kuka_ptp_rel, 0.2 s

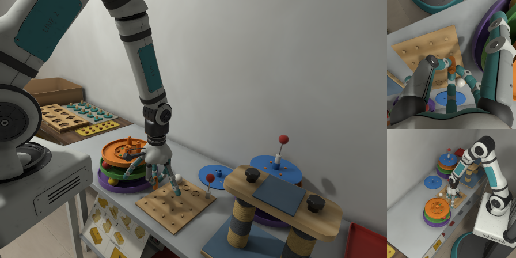R joints 20 29 132 0 19 -23, 413 -129 83, 0 0 -100, 100 4 0, 12, tips 0 -13 145, 98 -32 141, 8 12 145, -8 11 145, -99 -32 140. Torso joints 746. Base. Camera -172 -459 583, 86 31 -40, 37 -92 9

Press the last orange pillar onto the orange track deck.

PTP_REL {A1 -2.13, A2 -6.95, A3 1.15, A4 -0.17, A5 5.73, A6 3.32}
GRIP(0.2)
SET_index({index_x -2.6, index_y 0.6, index_z 1.0})
